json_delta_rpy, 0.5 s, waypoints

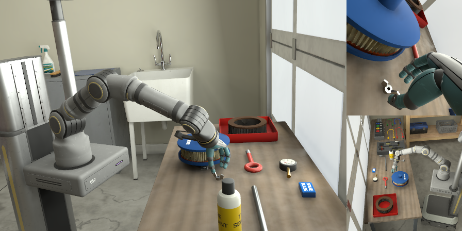R 601 68 44, 0 0 -100, 32 95 0, 35, tips 13 16 105, 18 63 105, 3 63 105. Base. Camera 941 -830 495, -46 85 -27, 89 45 -8

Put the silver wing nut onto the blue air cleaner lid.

{"arm": {"position": {"x": -2.6, "y": 3.5, "z": -31.5}, "rotation": {"roll": 0.0, "pitch": -0.1, "yaw": 0.5}, "grip": 0.39, "thumb": {"thumb_x": -0.1, "thumb_y": 1.7, "thumb_z": -0.1}, "index": {"index_x": 0.0, "index_y": -1.2, "index_z": 0.0}, "middle": {"middle_x": 0.0, "middle_y": -2.0, "middle_z": 0.0}}, "base": {"forward": -0.5, "left": 0.8, "turn_left": 0.0}}
